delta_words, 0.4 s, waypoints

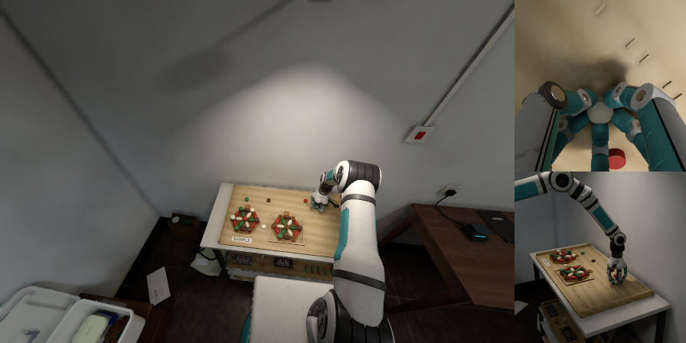R 378 925 606, 0 100 0, -96 0 27, 22, tips 0 -19 146, 18 -6 146, 11 15 146, -11 15 146, -18 -6 146. Base. Camera 954, 0 71 70, 100 0 0

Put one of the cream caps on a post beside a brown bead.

R left 1 up 19 near 2 close 15t500506497i491503495m494492495r506492495l508503496
